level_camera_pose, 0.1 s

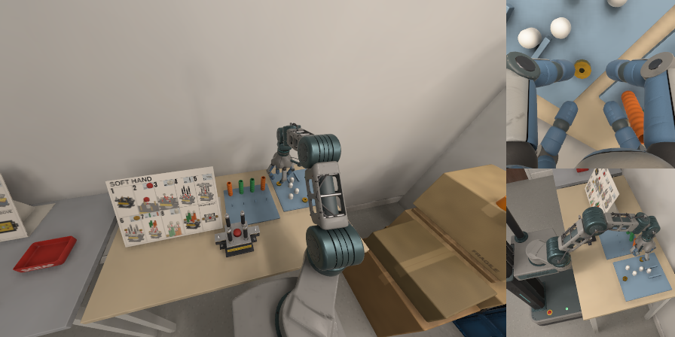R 147 654 670, 0 100 0, -99 0 -16, 54, tips 0 -37 157, 36 0 157, 0 36 157, -36 0 157. Base. Camera 748, 0 67 75, 100 0 0
R537664417500600500401500484054t500500500i500500500m500500500r500500500 B500500500

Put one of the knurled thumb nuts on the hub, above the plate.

R538669420500600501402500479054
